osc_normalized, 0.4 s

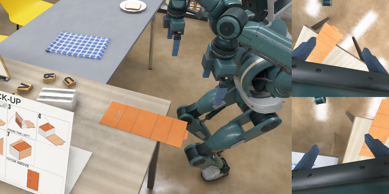R 352 9 1039, 0 0 -100, 0 100 0, 110. L 286 303 1076, 0 0 -100, 0 100 0, 110. Base. Camera 549 815 1562, -9 -70 -71, -100 9 4

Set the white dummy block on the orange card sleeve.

[0.000, 0.000, 0.000, 0.000, 0.000, 0.000, -1.00, 0.000, 0.000, 0.000, 0.000, 0.000, 0.000, -1.00, 0.137, -0.402, 0.329]
